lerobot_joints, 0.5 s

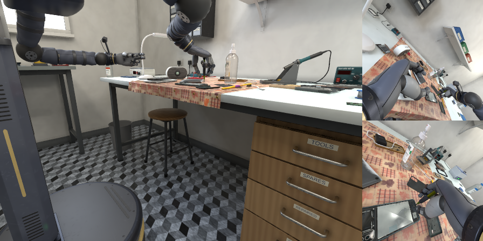R joints 50 24 -74 90 8 -90 96, 598 -132 816, 16 -6 -98, 83 -53 17, 22, tips 15 29 124, 23 66 125, 6 66 125, -10 40 66, -21 39 60. L joints -17 27 6 103 121 -36 -3, 470 230 905, 29 -96 0, -96 -29 0, 35, tips 15 -22 124, 24 -72 125, 6 -72 125, -10 -40 66, -22 -39 59. Torso joints 702. Base. Camera -69 -724 856, 63 72 -29, 75 -66 0
{"right_j1.pos": 50.5, "right_j2.pos": 24.0, "right_j3.pos": -73.9, "right_j4.pos": 90.3, "right_j5.pos": 7.6, "right_j6.pos": -90.4, "right_j7.pos": 95.5, "right_grip.pos": 23, "right_thumb_x.pos": 15.1, "right_thumb_y.pos": 28.5, "right_thumb_z.pos": 123.9, "right_index_x.pos": 23.4, "right_index_y.pos": 65.7, "right_index_z.pos": 125.5, "right_middle_x.pos": 6.4, "right_middle_y.pos": 65.9, "right_middle_z.pos": 125.1, "right_ring_x.pos": -10.0, "right_ring_y.pos": 40.1, "right_ring_z.pos": 66.0, "right_little_x.pos": -21.1, "right_little_y.pos": 38.6, "right_little_z.pos": 59.5, "left_j1.pos": -16.6, "left_j2.pos": 27.5, "left_j3.pos": 6.5, "left_j4.pos": 103.3, "left_j5.pos": 120.9, "left_j6.pos": -35.7, "left_j7.pos": -3.4, "left_grip.pos": 36, "left_thumb_x.pos": 15.4, "left_thumb_y.pos": -22.1, "left_thumb_z.pos": 124.1, "left_index_x.pos": 23.6, "left_index_y.pos": -72.0, "left_index_z.pos": 125.2, "left_middle_x.pos": 6.0, "left_middle_y.pos": -71.9, "left_middle_z.pos": 125.3, "left_ring_x.pos": -9.8, "left_ring_y.pos": -39.9, "left_ring_z.pos": 65.7, "left_little_x.pos": -21.6, "left_little_y.pos": -38.5, "left_little_z.pos": 59.3, "t1.pos": 702.4, "forward.pos": 0.0, "left.pos": 0.0, "turn_left.pos": 0.0}

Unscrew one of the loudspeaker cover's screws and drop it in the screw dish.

{"right_j1.pos": 50.1, "right_j2.pos": 17.2, "right_j3.pos": -72.0, "right_j4.pos": 82.1, "right_j5.pos": 6.8, "right_j6.pos": -99.3, "right_j7.pos": 102.3, "right_grip.pos": 23, "right_thumb_x.pos": 15.3, "right_thumb_y.pos": 28.3, "right_thumb_z.pos": 123.9, "right_index_x.pos": 23.4, "right_index_y.pos": 66.2, "right_index_z.pos": 125.5, "right_middle_x.pos": 6.4, "right_middle_y.pos": 65.9, "right_middle_z.pos": 125.0, "right_ring_x.pos": -10.0, "right_ring_y.pos": 40.2, "right_ring_z.pos": 65.9, "right_little_x.pos": -20.9, "right_little_y.pos": 38.7, "right_little_z.pos": 59.1, "left_j1.pos": -16.3, "left_j2.pos": 27.5, "left_j3.pos": 6.3, "left_j4.pos": 103.0, "left_j5.pos": 120.8, "left_j6.pos": -35.7, "left_j7.pos": -3.4, "left_grip.pos": 36, "left_thumb_x.pos": 15.6, "left_thumb_y.pos": -22.1, "left_thumb_z.pos": 124.4, "left_index_x.pos": 23.6, "left_index_y.pos": -71.5, "left_index_z.pos": 125.2, "left_middle_x.pos": 6.0, "left_middle_y.pos": -72.0, "left_middle_z.pos": 125.3, "left_ring_x.pos": -9.8, "left_ring_y.pos": -39.9, "left_ring_z.pos": 65.7, "left_little_x.pos": -21.4, "left_little_y.pos": -39.0, "left_little_z.pos": 58.7, "t1.pos": 702.4, "forward.pos": 0.1, "left.pos": 0.0, "turn_left.pos": 0.0}
